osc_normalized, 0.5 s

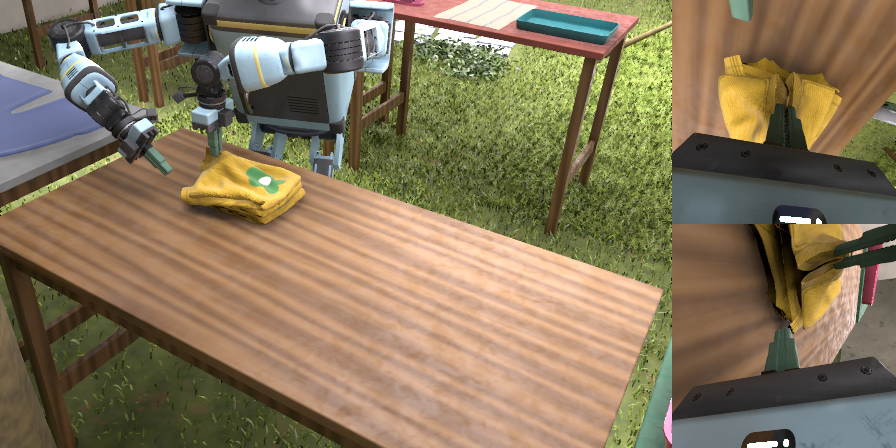R 472 -187 79, 18 77 -61, 15 59 79, 0. L 426 -70 124, 0 0 -100, -97 24 0, 4. Base. Camera 1840 501 881, -83 -15 -54, -20 98 3

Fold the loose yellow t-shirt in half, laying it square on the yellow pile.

[0.000, 0.000, 0.000, 0.000, 0.000, 0.000, 1.00, 0.007, 0.033, 0.085, 0.000, 0.000, 0.000, 1.00, 0.000, 0.000, 0.000]
